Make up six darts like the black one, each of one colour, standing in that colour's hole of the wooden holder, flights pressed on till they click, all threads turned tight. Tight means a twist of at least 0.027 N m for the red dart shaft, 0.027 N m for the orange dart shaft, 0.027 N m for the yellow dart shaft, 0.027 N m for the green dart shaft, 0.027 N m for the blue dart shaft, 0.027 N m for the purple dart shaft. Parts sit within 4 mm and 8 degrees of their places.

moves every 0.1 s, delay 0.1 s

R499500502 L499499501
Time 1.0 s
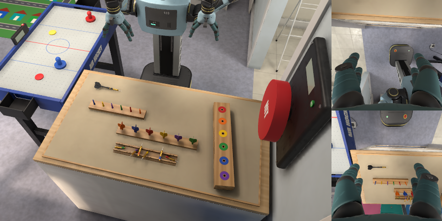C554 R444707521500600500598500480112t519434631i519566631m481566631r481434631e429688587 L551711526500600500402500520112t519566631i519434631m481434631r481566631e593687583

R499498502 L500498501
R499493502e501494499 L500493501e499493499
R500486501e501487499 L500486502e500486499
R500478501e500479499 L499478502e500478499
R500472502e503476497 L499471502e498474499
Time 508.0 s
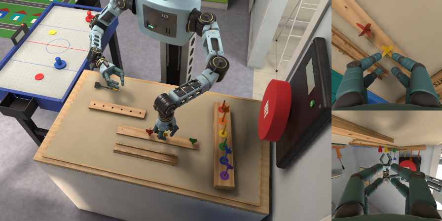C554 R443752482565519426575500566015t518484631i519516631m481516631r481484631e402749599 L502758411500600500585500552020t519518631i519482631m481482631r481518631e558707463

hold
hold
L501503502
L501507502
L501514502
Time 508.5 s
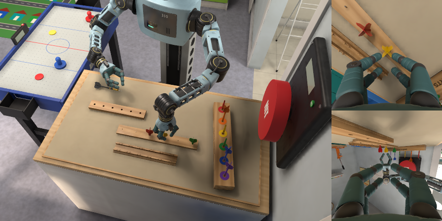C554 R443752482565519426575500566015t518484631i519516631m481516631r481484631e402749599 L502759411500600500585500552020t519518631i519482631m481482631r481518631e559707463

L501519502
L500522502
L500522501499500500500
L500517501
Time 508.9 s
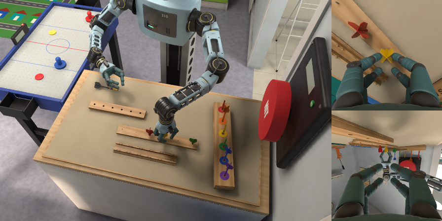C554 R443752482565519426575500566015t518484631i519516631m481516631r481484631e402749599 L502766412500600500585500552020t519518631i519482631m481482631r481518631e559710463

L501512501
L501506501
hold
hold
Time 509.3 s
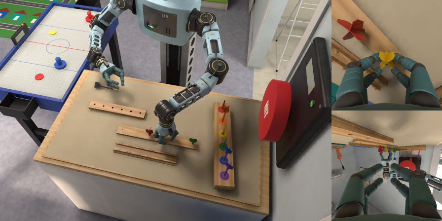C554 R443752482565519426575500566015t518484631i519516631m481516631r481484631e402749599 L502770412500600499585500552020t519518631i519482631m481482631r481518631e559712463

hold
Lt500496500i500505500m500504500r500495500
hold
Lt500496500i500505500r500495500
Lt500496500i500505500m500504500r500495500
Lt500496500i500505500m500504500r500495500
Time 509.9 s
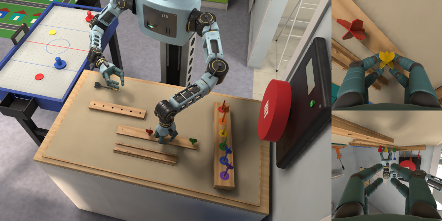C554 R443752482565519426575500566015t518484631i519516631m481516631r481484631e402749599 L502770412500600499585500552011t519514631i519486631m481486631r481514631e559712463

Lt500496500i500505500r500495500
Lt500498500i500503500m500504500r500495500
Lt500501500i500500499m500504501r500495500
L500500501i500500499r500495500
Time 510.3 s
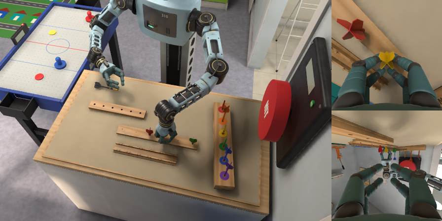C554 R443752482565519426575500566015t518484631i519516631m481516631r481484631e402749599 L502770412500600499585500552006t519511631i519489632m481490631r481508631e559712463

Lm500504500
Lt500494498i500509497m500509496r500491496
Lt500480490i500529484m500528482r500473482
Lt500470480i500542466m500541464r500460463
